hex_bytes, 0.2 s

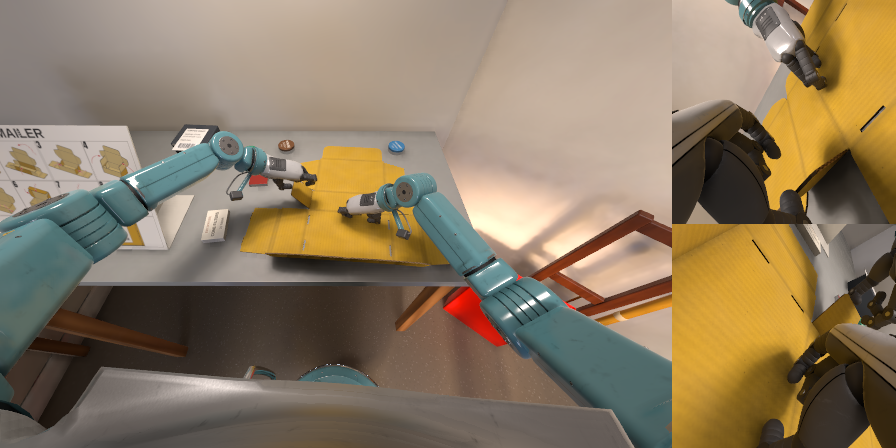R 69 555 408, 5 96 27, -97 -2 25, 26, tips 16 18 106, 16 75 107, 6 43 74. L -104 497 480, 19 92 33, -98 21 -3, 22, tips 16 -23 104, 17 -75 107, 6 -44 74. Base. Head 4 55. Camera 555, 0 82 58, 100 0 0

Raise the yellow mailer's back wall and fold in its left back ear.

7FD8037FB800800800A378008008008008008008008008007ED8C9804800800800C23800820811800800800800800800800800800800800
